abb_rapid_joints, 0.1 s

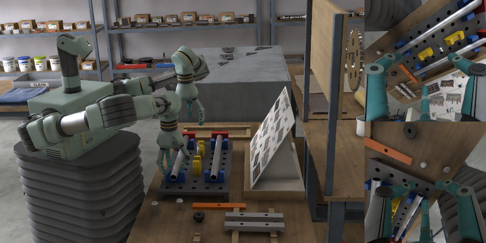R joints 110 5 -103 107 -100 88 56, 386 54 153, 0 0 -100, -96 -27 0, 49, tips 0 -32 146, 28 17 146, -28 16 146. L joints 100 55 -68 128 -121 141 134, 352 252 260, 0 0 -100, -34 94 0, 103, tips 0 60 147, 52 -30 146, -51 -30 147. Torso joints 276. Base. Camera 1135 -1168 867, -46 81 -35, 88 47 -7
T_ROB_R: MoveAbsJ [109.8,5.0,-102.9,106.7,-99.6,88.3,55.8], vmax, fine, tool0;
T_ROB_R: g_MoveTo 49.0;
T_ROB_R: Set_thumb [0.0,-32.2,146.1];
T_ROB_R: Set_index [28.4,16.6,145.8];
T_ROB_R: Set_middle [-28.0,16.3,146.1];
T_ROB_L: MoveAbsJ [100.2,54.5,-68.0,127.6,-120.5,141.1,133.5], vmax, fine, tool0;
T_ROB_L: g_MoveTo 103.1;
T_ROB_L: Set_thumb [0.0,59.7,146.6];
T_ROB_L: Set_index [51.5,-29.6,146.5];
T_ROB_L: Set_middle [-51.4,-30.0,146.7];
Set_torso [276.3];
Set_base [0.0,0.0,0.0];

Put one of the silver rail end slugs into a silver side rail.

T_ROB_R: MoveAbsJ [105.7,6.2,-107.3,106.1,-103.1,83.8,44.1], vmax, fine, tool0;
T_ROB_R: g_MoveTo 50.0;
T_ROB_R: Set_thumb [0.0,-32.7,146.5];
T_ROB_R: Set_index [29.1,16.6,146.1];
T_ROB_R: Set_middle [-28.9,16.1,146.5];
T_ROB_L: MoveAbsJ [100.2,54.6,-68.0,127.6,-120.5,141.1,133.5], vmax, fine, tool0;
T_ROB_L: g_MoveTo 103.4;
T_ROB_L: Set_thumb [0.0,59.4,146.7];
T_ROB_L: Set_index [51.1,-29.8,146.4];
T_ROB_L: Set_middle [-51.4,-30.6,146.6];
Set_base [-0.1,-0.1,0.0];
